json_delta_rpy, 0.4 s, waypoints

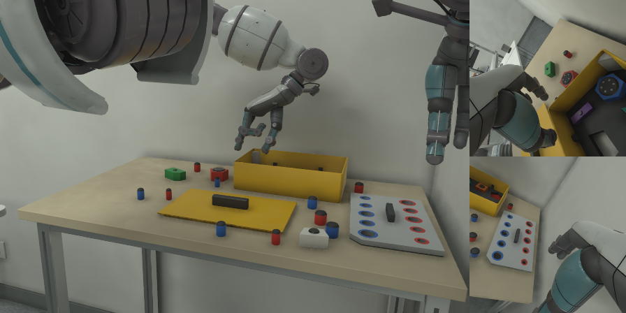R 444 -464 237, 0 0 -100, 100 0 0, 119, tips 21 -14 152, 30 130 154, 6 130 155. L 678 -2 125, -35 -8 -93, 23 -97 0, 28, tips 19 -39 153, 30 -121 155, 9 -55 93. Base. Camera -178 -529 351, 79 56 -25, 58 -81 2

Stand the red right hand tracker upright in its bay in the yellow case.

{"right": {"position": {"x": 0.2, "y": 0.1, "z": 0.0}}, "left": {"position": {"x": -3.2, "y": 36.6, "z": 3.0}, "rotation": {"roll": 2.5, "pitch": -5.5, "yaw": -25.2}, "thumb": {"thumb_x": -0.3, "thumb_y": 0.5, "thumb_z": 0.0}, "index": {"index_x": -0.1, "index_y": 0.1, "index_z": 0.0}, "middle": {"middle_x": 0.0, "middle_y": 0.0, "middle_z": 0.1}}}
